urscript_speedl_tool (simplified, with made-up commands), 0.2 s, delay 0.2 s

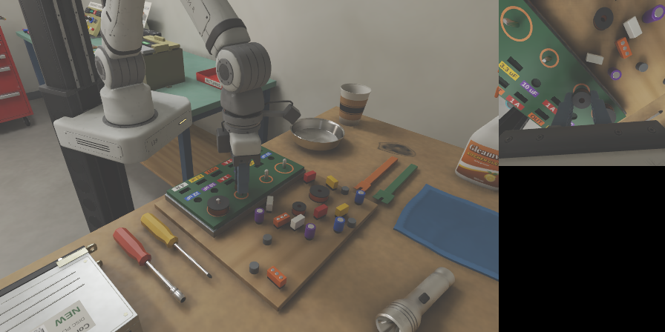R -6 375 507, 0 100 -1, 17 -1 -98, 26. Camera 443, 1 55 83, 100 -2 0

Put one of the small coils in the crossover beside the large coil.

speedl(in_tool([0.000, -0.001, 0.027, 0.00, 0.00, 0.00]), a=5)
rq_move(255)
